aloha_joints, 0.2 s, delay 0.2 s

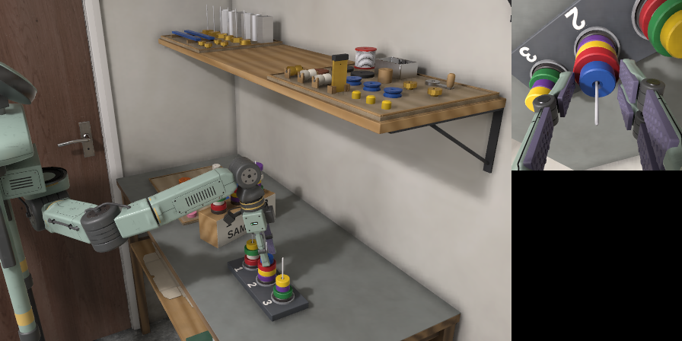R joints 78 101 -78 70 -89 94 -153, 720 -430 106, 18 -11 -98, 54 84 0, 44. Torso joints 576. Base. Camera 206 -1404 822, 41 82 -39, 89 -45 -2
[1.356, 1.763, -1.361, 1.230, -1.550, 1.641, -2.679, 0.37, 0.576, 0.000, 0.000, 0.000]

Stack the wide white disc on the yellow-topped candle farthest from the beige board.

[1.466, 1.792, -1.304, 1.444, -1.497, 1.681, -2.557, 0.37, 0.576, 0.000, 0.000, 0.000]
